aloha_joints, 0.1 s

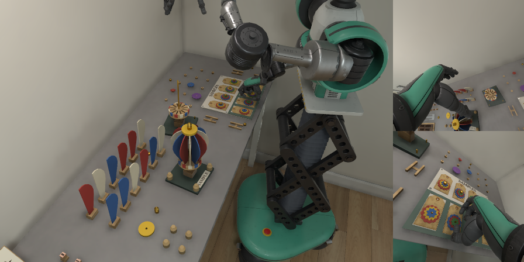R joints -46 21 -10 132 -23 -57 58, 234 -231 35, 0 4 -100, 90 -43 -2, 17, tips 16 24 107, 17 69 108, 6 44 74, -10 40 66, -21 39 60. L joints 98 14 -61 87 59 -107 61, 499 -15 542, 0 0 -100, -100 0 0, 96, tips 15 12 123, 21 -106 124, 4 -106 125, -13 -107 122, -28 -104 102. Torso joints 372. Base. Camera 343 1046 975, 8 -73 -68, -99 -12 0
[1.719, 0.243, -1.068, 1.520, 1.025, -1.865, 1.065, 1.00, 0.015, 0.012, 0.123, 0.021, -0.106, 0.124, 0.004, -0.106, 0.125, -0.013, -0.107, 0.122, -0.028, -0.104, 0.102, -0.808, 0.367, -0.175, 2.302, -0.395, -0.997, 1.017, 0.18, 0.016, 0.024, 0.107, 0.017, 0.069, 0.108, 0.006, 0.044, 0.074, -0.010, 0.040, 0.066, -0.021, 0.039, 0.060, 0.372, 0.000, 0.000, 0.000]

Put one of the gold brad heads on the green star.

[1.719, 0.242, -1.068, 1.520, 1.025, -1.865, 1.066, 1.00, 0.015, 0.012, 0.123, 0.021, -0.106, 0.124, 0.004, -0.106, 0.125, -0.013, -0.107, 0.122, -0.028, -0.104, 0.102, -0.836, 0.481, -0.150, 2.357, -0.291, -0.962, 0.932, 0.18, 0.016, 0.025, 0.107, 0.017, 0.069, 0.108, 0.006, 0.044, 0.074, -0.010, 0.040, 0.066, -0.021, 0.039, 0.059, 0.372, 0.000, 0.000, 0.000]
